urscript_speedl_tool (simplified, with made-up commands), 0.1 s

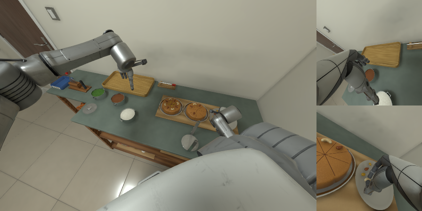R 426 660 411, 1 100 2, 56 -2 83, 0, tips 18 40 122, 19 62 123, 7 47 72, -11 44 63. L -173 414 520, 0 100 0, 46 0 -89, 104, tips 9 10 133, 25 -112 135, 7 -113 135, -11 -113 131. Base. Camera 1503, 0 78 63, 100 0 0

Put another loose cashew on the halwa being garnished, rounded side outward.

right: speedl(in_tool([0.000, 0.000, 0.000, 0.00, 0.00, 0.00]), a=5)
right: rq_move(255)
right: set_thumb([0.000, 0.000, 0.000])
right: set_index([0.000, 0.000, 0.000])
right: set_middle([0.000, 0.000, -0.016])
right: set_ring([0.000, 0.000, 0.000])
left: speedl(in_tool([0.000, 0.000, 0.000, 0.00, 0.00, 0.00]), a=5)
left: rq_move(0)
left: set_thumb([0.000, 0.000, 0.000])
left: set_index([0.000, 0.000, 0.000])
left: set_middle([0.000, 0.000, 0.000])
left: set_ring([0.000, 0.000, 0.000])
set_base([0.000, 0.000, 0.00])
